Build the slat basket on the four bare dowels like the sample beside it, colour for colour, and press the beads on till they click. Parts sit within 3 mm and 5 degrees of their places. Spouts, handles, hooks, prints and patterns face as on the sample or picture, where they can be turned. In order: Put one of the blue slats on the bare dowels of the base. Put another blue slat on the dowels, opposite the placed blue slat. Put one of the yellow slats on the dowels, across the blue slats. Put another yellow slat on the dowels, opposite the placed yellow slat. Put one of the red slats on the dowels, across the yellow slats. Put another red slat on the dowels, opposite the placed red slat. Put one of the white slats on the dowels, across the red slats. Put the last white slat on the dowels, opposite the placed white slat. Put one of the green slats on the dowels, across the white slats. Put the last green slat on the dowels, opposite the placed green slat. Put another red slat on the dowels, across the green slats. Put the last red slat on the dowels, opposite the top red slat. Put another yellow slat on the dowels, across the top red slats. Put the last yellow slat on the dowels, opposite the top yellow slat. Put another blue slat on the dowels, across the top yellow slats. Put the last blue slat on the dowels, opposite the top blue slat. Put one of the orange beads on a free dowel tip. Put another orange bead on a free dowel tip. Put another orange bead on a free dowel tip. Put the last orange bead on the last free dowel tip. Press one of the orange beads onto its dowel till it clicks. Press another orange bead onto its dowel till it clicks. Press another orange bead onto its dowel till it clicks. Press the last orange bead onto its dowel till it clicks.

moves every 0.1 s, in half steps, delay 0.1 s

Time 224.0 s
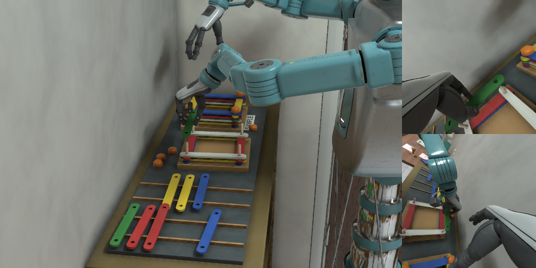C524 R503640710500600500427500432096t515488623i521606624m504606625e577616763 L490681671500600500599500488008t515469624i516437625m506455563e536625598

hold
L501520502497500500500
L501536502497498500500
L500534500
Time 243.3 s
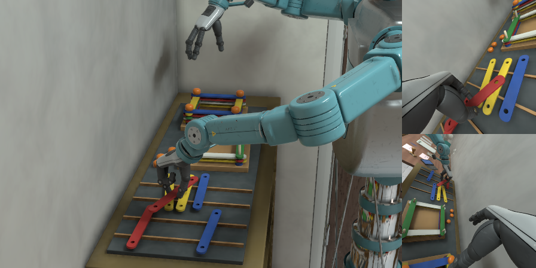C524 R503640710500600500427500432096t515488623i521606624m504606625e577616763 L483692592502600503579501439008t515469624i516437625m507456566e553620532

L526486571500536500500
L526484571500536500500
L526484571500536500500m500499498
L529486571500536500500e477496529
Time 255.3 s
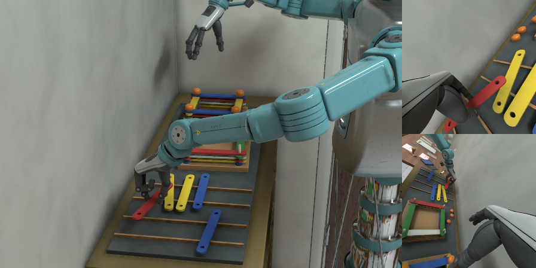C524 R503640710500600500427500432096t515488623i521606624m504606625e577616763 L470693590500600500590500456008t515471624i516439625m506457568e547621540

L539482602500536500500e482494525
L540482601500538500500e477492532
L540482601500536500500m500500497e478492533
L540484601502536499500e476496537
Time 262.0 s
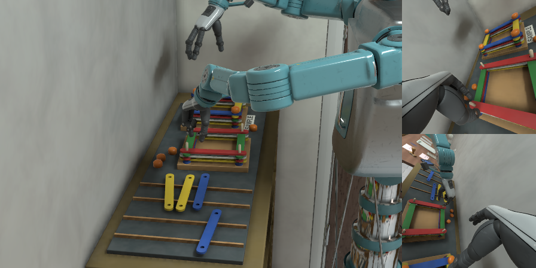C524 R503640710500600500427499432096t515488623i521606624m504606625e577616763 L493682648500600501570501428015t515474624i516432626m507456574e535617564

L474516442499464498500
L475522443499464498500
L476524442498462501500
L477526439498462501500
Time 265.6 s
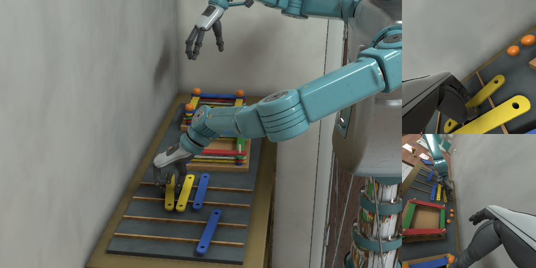C524 R503640710500600500427500432096t515488623i521606624m504606625e577616763 L477702611500600500600500502008t515471624i515438625m507456570e541628555

L507450541500502500500m500500497
L513446567500504500500e481474528
L517448581500506500500m500500497e477476544
L519456590499506498500e479482553
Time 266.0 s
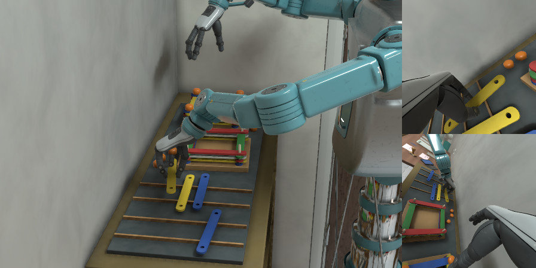C524 R503641710500600500427500432096t515488623i521606624m504606625e577616763 L479692621499600500600501500009t515471624i515439625m507456567e537623560

L520462595500506500500m500500497e479488563
L518470596500506500500e483492568
L519478597500506500500e486494575
L521484599502506499500e490498580
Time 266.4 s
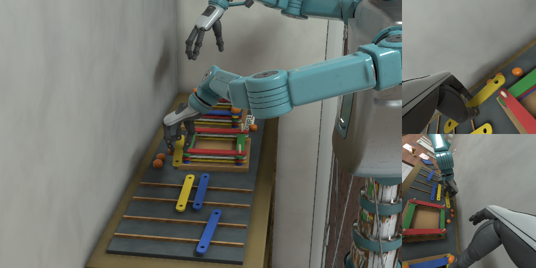C524 R503640710500600500427500432096t515488623i521606624m504606625e577616763 L483684641500600499600500496009t515471624i515439625m507456564e534621575

L521484599502506499500e494498582
L518486596500506500500e500498580
L517486589500506500500e503498577
L515492570e506498562
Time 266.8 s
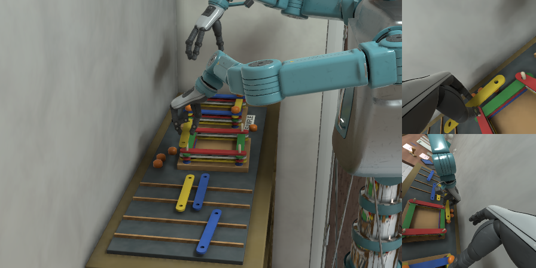C524 R503640710500600500427500432096t515488623i521606624m504606625e577616763 L488681662500600500600500491009t515471624i515439625m507456563e534621592

L510498548501504502500
L506502526
hold
hold
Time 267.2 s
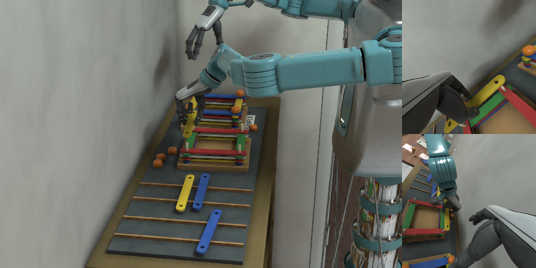C524 R503640710500600500427500432096t515488623i521606624m504606625e577616763 L490681671500600500599500489009t515471624i515439625m507456563e535621598

hold
hold
L497520500
L494536502
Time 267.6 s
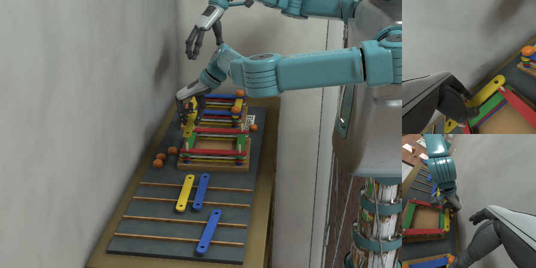C524 R503640710500600500427499432096t515488623i521606624m504606625e577616763 L490682671500600500599500489009t515471624i515439625m507456563e535622598

L497534503
L498520501
L500512500
L500512500
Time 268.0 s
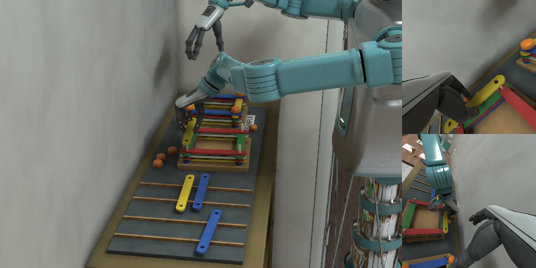C524 R503640710500600500427500432096t515488623i521606624m504606625e577616763 L489687671500600500599500489009t515471624i515439625m507456563e536625599

hold
hold
hold
L500494500
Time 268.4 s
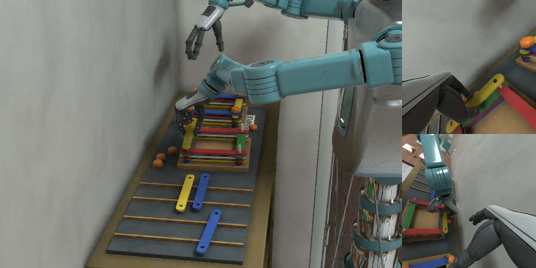C524 R503640710500600500427499432096t515488623i521606624m504606625e577616763 L489688671500600500599500489009t515471624i515439625m507456563e536625600

L500486500499500498500
L500468500
L500454500
L500466500
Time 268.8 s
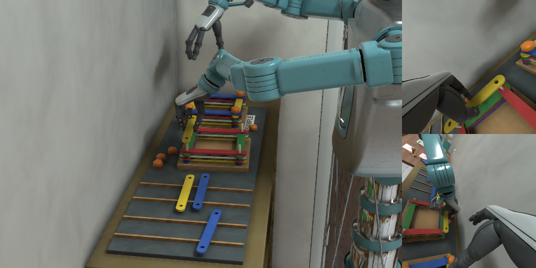C524 R503640710500600500427499432096t515488623i521606624m504606625e577616763 L489682671500600500599500489009t515471624i515439625m507456563e535622599

hold
hold
L500500500
L500502500
L502518499501502502500
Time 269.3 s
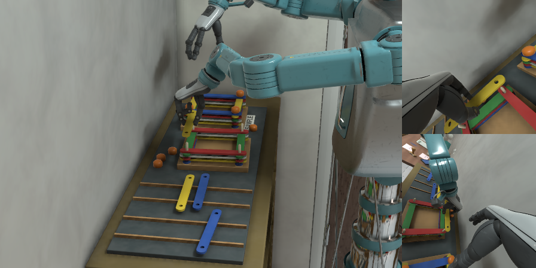C524 R503640710500600500427500432096t515488623i521606624m504606625e577616763 L489681671500600500599500489009t515471624i515439625m507456563e535622599

L503534500e503512500
L502532499
L500520500
L500514500
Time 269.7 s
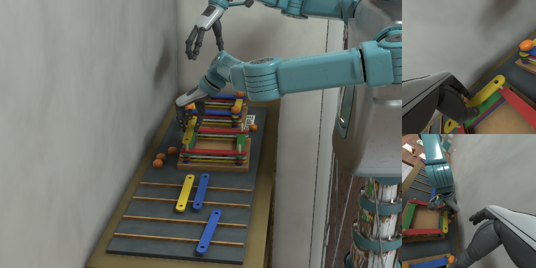C524 R503640710500600500427499432096t515488623i521606624m504606625e577616763 L489687671500600500599500488009t515471624i515439625m507456563e536624599

L500512500
hold
hold
hold
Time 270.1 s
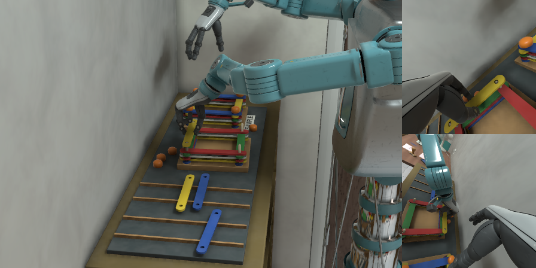C524 R503640710500600500427500432096t515488623i521606624m504606625e577616763 L489688671500600500599500488009t515471624i515439625m507456563e536625599

L500512500
L500522500
L500522500
L500514500
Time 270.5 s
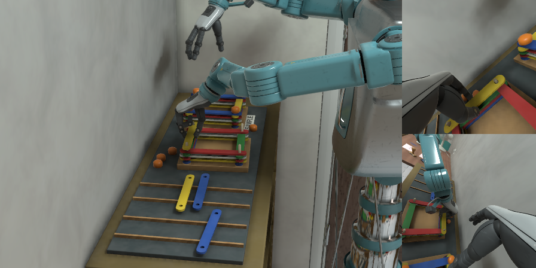C524 R503640710500600500427500432096t515488623i521606624m504606625e577616763 L489691671500600500599500488009t515471624i515439625m507456563e536627600

L500508500
hold
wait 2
Lt500492498i501507498
L500500500t499500500i500501500
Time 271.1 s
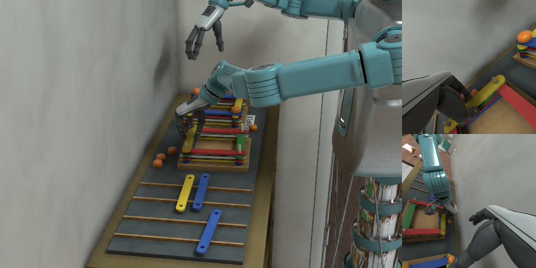C524 R503640710500600500427499432096t515488623i521606624m504606625e577616763 L489692671500600500599500488009t515471624i515438625m507456563e537628600

Lt500501500i500499500
Lt500502500i500499500
Lt500502500i500498500
Lt500502500i500497500
Lt501503500
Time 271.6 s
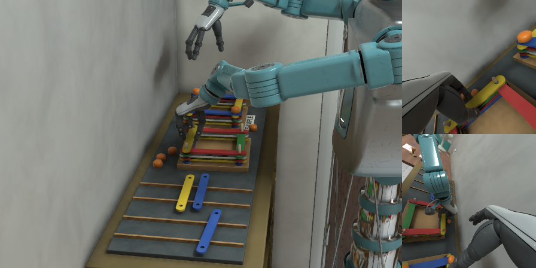C524 R503640710500600500427500432096t515488623i521606624m504606625e577616763 L489692671500600500599500488013t515474624i515436625m507456563e537628600

Lt501501500i500497500m500500502
Lm500500506
Li500498500m499500507
L501490494m499500506
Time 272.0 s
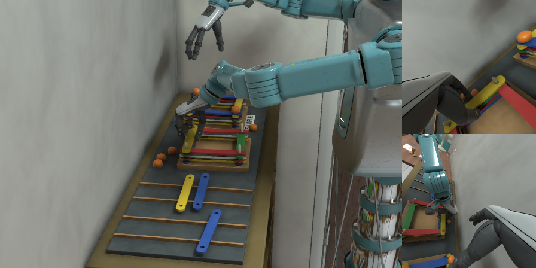C524 R503640710500600500427499432096t515488623i521606624m504606625e577616763 L489692671500600500599500488016t516475624i515433625m507456567e537628600

L500472484m499499503
L497462458m500500502
L496468421m500500502e485474417
L496482396e490478395
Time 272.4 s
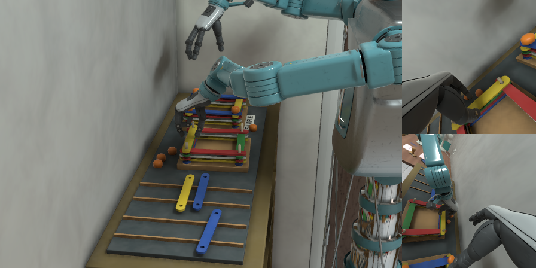C524 R503640710500600499427499432096t515488623i521606624m504606625e577616763 L489687665500600500599501488016t516475624i515431625m506456571e534624590

L497498387500502500500m500500502e499488390
L498514389e510498394
L497526392499502498500e517504404
L497532392m500500501e524506409
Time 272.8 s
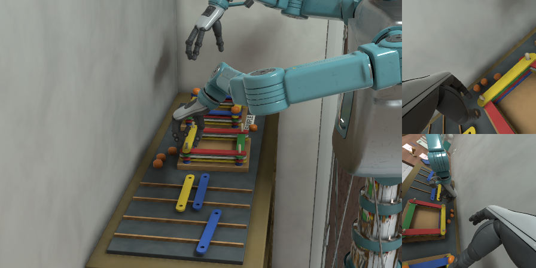C524 R503640710500600499427499432096t515488623i521606624m504606625e577616763 L488687642499600500599501487016t516475624i515431625m506456573e535623567

L496534390e529506412
L496534396500502500500e533504420
L497532404e533504432
L499528426
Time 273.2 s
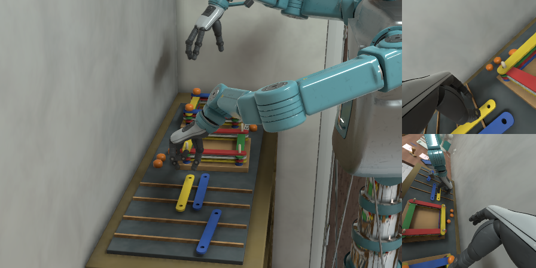C524 R503640710500600499427499432096t515488623i521606624m504606625e577616763 L487694619499600500599501486016t516475624i515431625m506456574e542624550

L499526454
L498520478
hold
hold
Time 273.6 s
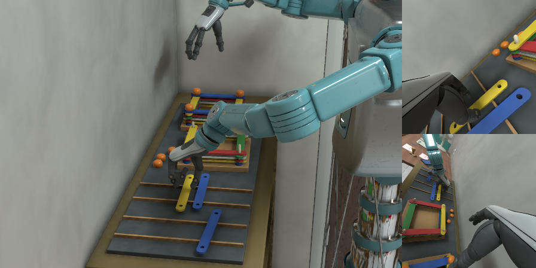C524 R503640710500600500427499432096t515488623i521606624m504606625e577616763 L487699610500600500599500486016t516475624i515431625m506456574e544625546

hold
L500510500
L501520502
L503520500
L500510500
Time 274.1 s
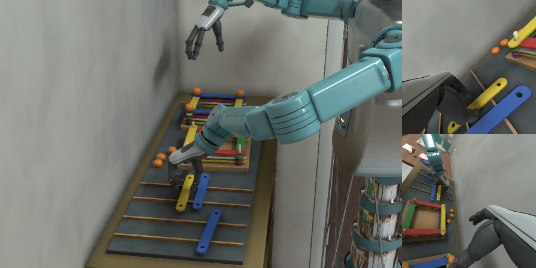C524 R503640710500600500427500432096t515488623i521606624m504606625e577616763 L487702610500600500599500486016t516475624i515431625m506456574e544627547

L496502501
L494500502
L493500501
hold
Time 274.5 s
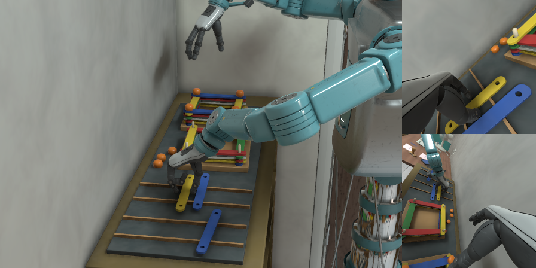C524 R503640710500600500427499432096t515488623i521606624m504606625e577616763 L486703610500600500599500486016t516475624i515431625m506456574e544627547

L502502499
L504504499
L504504499
hold
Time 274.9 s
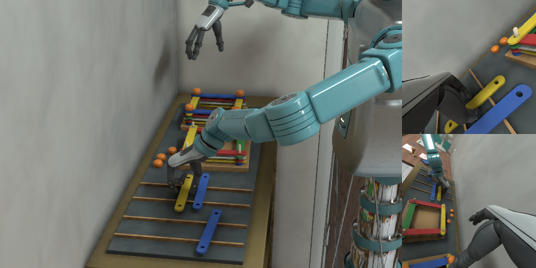C524 R503640710500600500427499432096t515488623i521606624m504606625e577616763 L486703610499600500599501486016t516475624i515431625m506456574e544627547

L502502499
hold
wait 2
Lt500495500i500505500
hold
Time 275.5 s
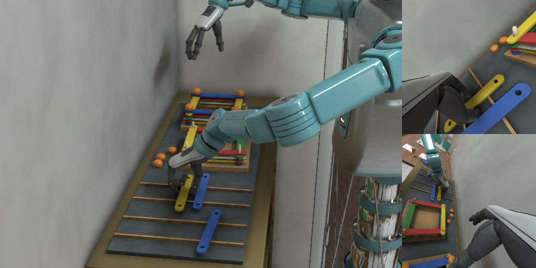C524 R503640710500600500427500432096t515488623i521606624m504606625e577616763 L487703610500600500599500486015t516474624i515432626m506456574e544627547

Li500505500
Lt499496500i500506500
Lt499498499i500504499
Lt500492498i501509497m500500498
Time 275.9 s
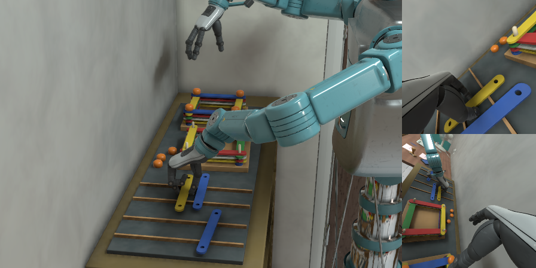C524 R503640710500600500427499432096t515488623i521606624m504606625e577616763 L486703610500600500599500486010t515471625i515437626m506456574e544627547

Lt501486496i502514495m500500497
Lt502484495i502514495
L501490502t502483495i502514495m500500497
L501474502m500500497
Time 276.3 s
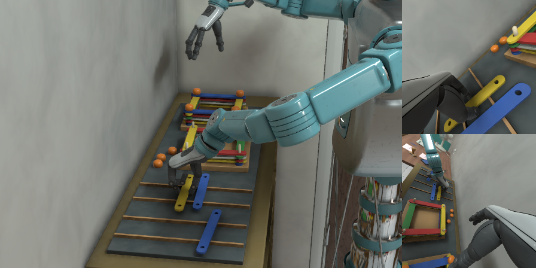C524 R503640710500600500427500432096t515488623i521606624m504606625e577616763 L487703610500600500599500486008t515470624i515438625m506456571e544627547

L511460517m500500497
L530452543m500500497e488478510
L545452569499500498500e479482528
L555456581m500500497e475490543
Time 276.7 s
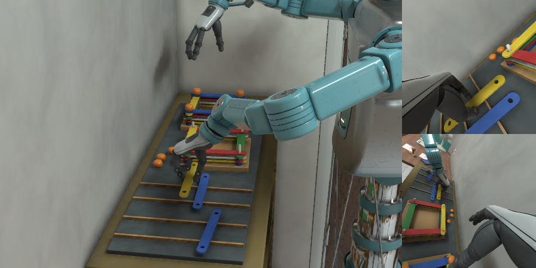C524 R503640710500600500427500432096t515488623i521606624m504606625e577616763 L492693618500600500599500486008t515470624i515438625m506456568e542623549

L562464589e474498554
L563472591500498500500m500500497e473502565
L562478593e473506575
L562478593500498500500e477506583
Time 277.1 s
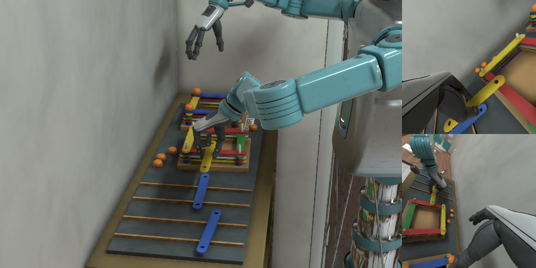C524 R503640710500600500427500432096t515488623i521606624m504606625e577616763 L506687637500600500599500487008t515470624i515438625m506456564e537624562

L562478593m500499498e481506588
L564478592e486506591
L560480588e493506593
L555482581499498498500e498504587
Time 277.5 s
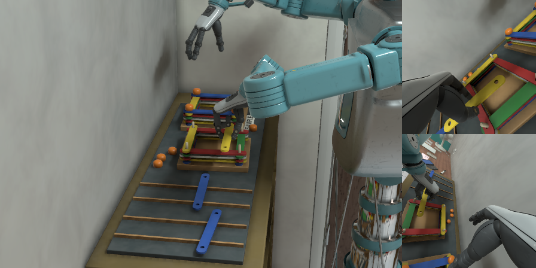C524 R503640710500600500427500432096t515488623i521606624m504606625e577616763 L519682657499600500599500488009t515470624i515438625m507455563e534625581

L546488566e502504573
L531496545e505504550
L516500523
L505502509
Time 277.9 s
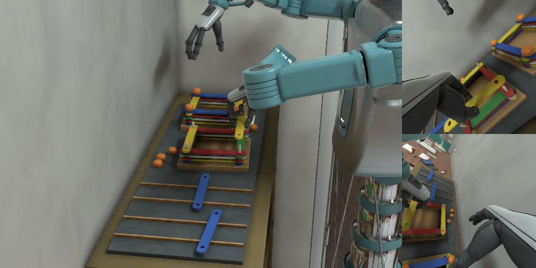C524 R503640710500600500427500432096t515488623i521606624m504606625e577616763 L527681667500600499599500489009t515470624i515438625m507455563e535626593

hold
L500500500
hold
L500510500503498500500
L500528500
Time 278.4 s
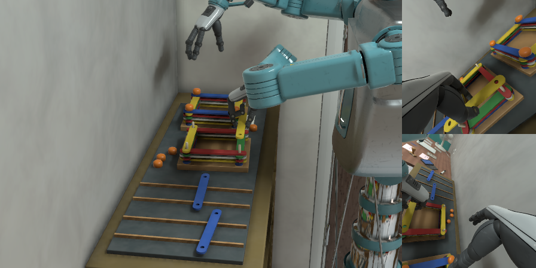C524 R503640710500600500427500432096t515488623i521606624m504606625e577616763 L527681667500600499599500489009t515470624i515438625m507455563e535626593

L500534500
L500526500
L498516501
L500512500
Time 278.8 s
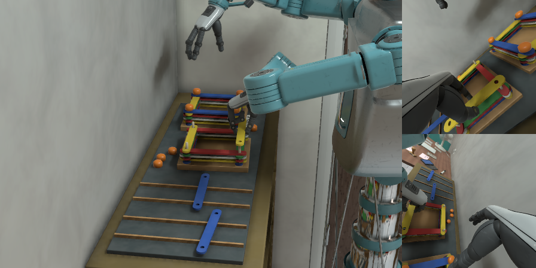C524 R503640710500600500427500432096t515488623i521606624m504606625e577616763 L527687667500600500599500490009t515470624i515438625m507455563e536630593

L500510500
hold
hold
hold
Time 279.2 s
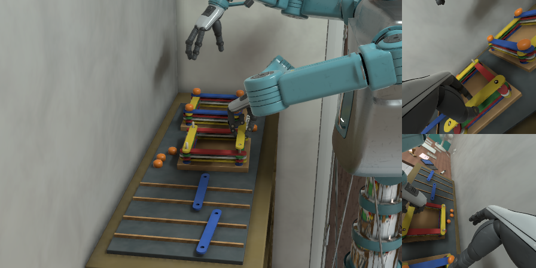C524 R503640710500600500427500432096t515488623i521606624m504606625e577616763 L527688667500600500599500489009t515470624i515438625m507455563e536630593

L500510500
L500520500
L500520500
L500516500
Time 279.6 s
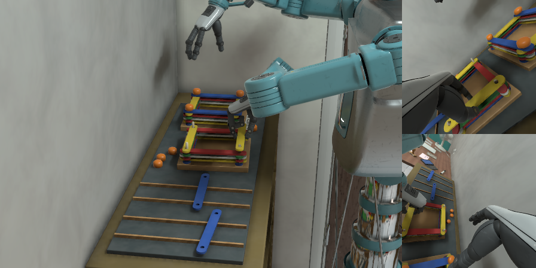C524 R503640710500600500427500432096t515488623i521606624m504606625e577616763 L527691667500600500599500490009t515470624i515438625m507455563e537632593

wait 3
Lt501492498i501507498
Lt500499500i500501500
Lt500501500i500499500
Lt500502500i500499500
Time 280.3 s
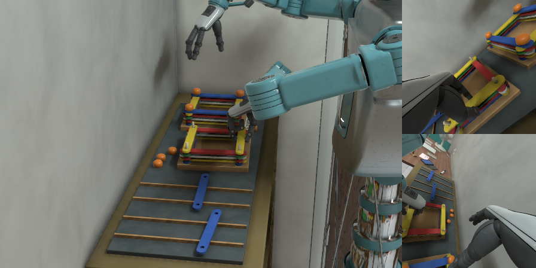C524 R503640710500600500427499432096t515488623i521606624m504606625e577616763 L527692667500600500599500489010t515471624i515437625m507455563e537633593

Lt500502500i500498500
Lt500503500i500498500
Lt500506500i500494500m500501504
Lt500505500i500494500
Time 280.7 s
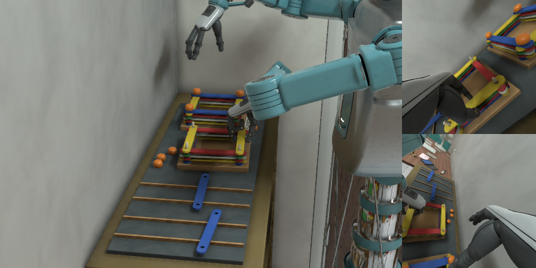C524 R503640710500600500427500432096t515488623i521606624m504606625e577616763 L527692667500600500599500489015t515475624i515433625m507455563e537633593

Lm500500506
Lm500500506
Lm500500506
Lm500500502
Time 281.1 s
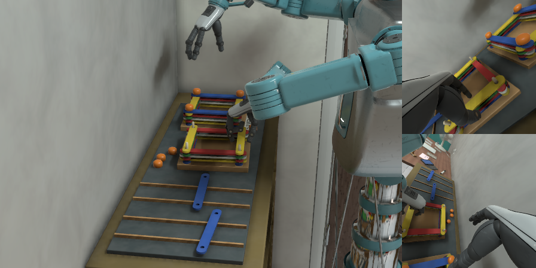C524 R503640710500600500427499432096t515488623i521606624m504606625e577616763 L527692667500600500599500489020t515478624i515429625m507456571e537633593

L499490496m500500502
L495474491m500500502e492480491
L485462471e488472469
L471462441e487470436
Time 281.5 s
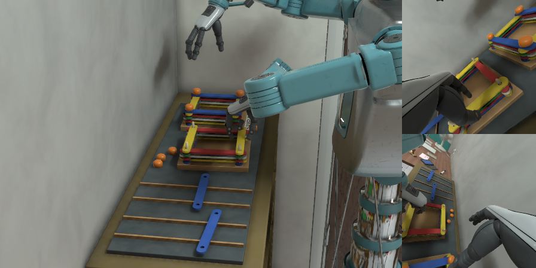C524 R503640710500600500427499432096t515488623i521606624m504606625e577616763 L525688665500600500599500489021t515478624i515428625m507456573e536629590

L462470420500502500500m500500501e491472415
L458478413e498474409
L455494413e507482407
L457514414500502500500e515492413
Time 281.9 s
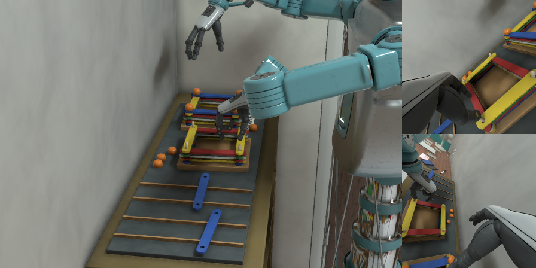C524 R503640710500600499427499432096t515488623i521606624m504606625e577616763 L516683647500600501599500489021t515478624i515428625m507456574e535624571

L457530414e522498418
L457536414499502498500
L457534414
L459534415500502500500
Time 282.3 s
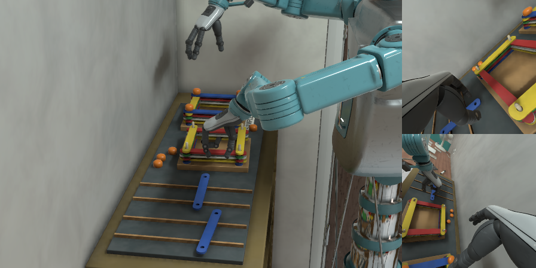C524 R503640710500600500427499432096t515488623i521606624m504606625e577616763 L507690629501600500599500487021t515478624i515428625m507456574e540624554

L460534419e529498441
L463532425498502501500e525496454
L470528444e519500469
L482524465
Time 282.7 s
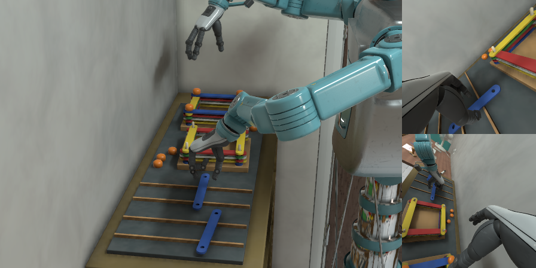C524 R503640710500600500427499432096t515488623i521606624m504606625e577616763 L499697613500600500599500485021t515478624i515428625m507456574e545624544

L492518483
hold
hold
hold
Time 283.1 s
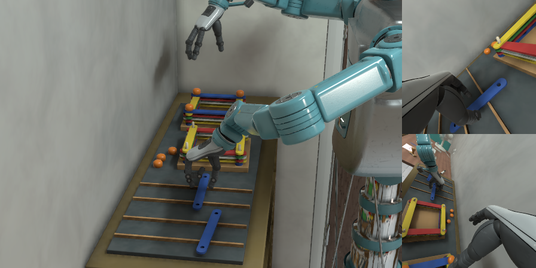C524 R503640710500600500427500432096t515488623i521606624m504606625e577616763 L498699611500600500599500486021t515478624i515428625m507456574e546625543

L500516500t500495500i500505500
L500530500
L501524502t500495500i500505500
L501508502t500496500i500505500
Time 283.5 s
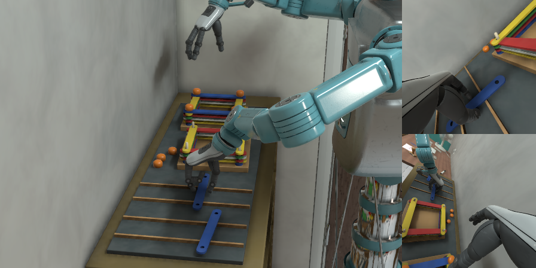C524 R503640710500600500427500432096t515488623i521606624m504606625e577616763 L498703611500600499599500486014t515473624i515433626m507456574e546627544

Lt500496500i500505500
L500500500t500496500i500505500
Lt500500499i500502500
L500498500t501494498i501507498m500500499
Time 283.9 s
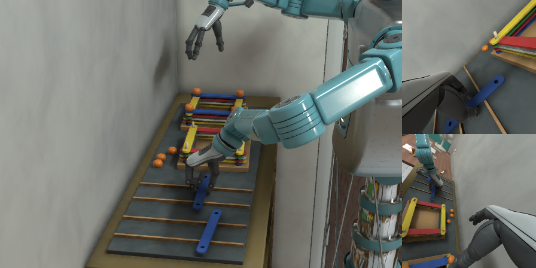C524 R503640710500600500427499432096t515488623i521606624m504606625e577616763 L498703611500600500599500486010t515471625i515436626m507456574e546627544

L500484500t501488497i502512496m500500497
L500468503500504500500t501484496i502515495
L501460514500514500500i502514495m500500497
L504464525500526500500t501484495i502515495m500500497
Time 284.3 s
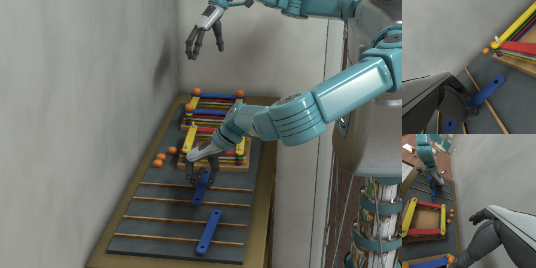C524 R503640710500600500427499432096t515488623i521606624m504606625e577616763 L498698613500600500598500481008t515470624i515438625m507456571e546624543

L507472531500534500500m500500497e495474497
L508480532502536499500m500500497e491476505
L506484533502536499500
L505484535500538500500m500500497
